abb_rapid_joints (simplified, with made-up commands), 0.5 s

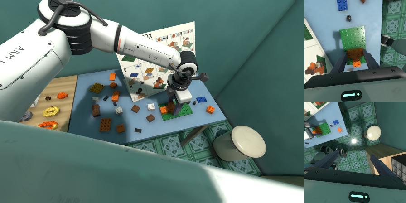R joints -9 125 28 100 -53 98 -156, 372 -384 359, 0 0 -100, 0 -100 0, 128. L joints 94 4 -112 84 -84 69 16, 434 -28 31, 0 0 -100, -89 -45 0, 62. Torso joints 318. Head 12 57. Camera 137 15 514, 53 11 -84, 21 -98 0
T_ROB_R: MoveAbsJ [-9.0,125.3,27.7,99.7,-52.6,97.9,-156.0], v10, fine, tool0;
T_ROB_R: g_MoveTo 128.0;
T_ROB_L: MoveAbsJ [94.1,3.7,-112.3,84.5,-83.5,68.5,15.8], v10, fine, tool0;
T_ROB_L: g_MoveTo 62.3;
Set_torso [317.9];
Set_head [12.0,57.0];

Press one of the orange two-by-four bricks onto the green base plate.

T_ROB_R: MoveAbsJ [-9.5,125.6,27.8,99.1,-52.5,97.8,-156.3], v10, fine, tool0;
T_ROB_L: MoveAbsJ [92.7,3.2,-113.1,83.4,-84.3,67.6,15.6], v20, fine, tool0;
T_ROB_L: g_MoveTo 52.5;
Set_torso [316.7];
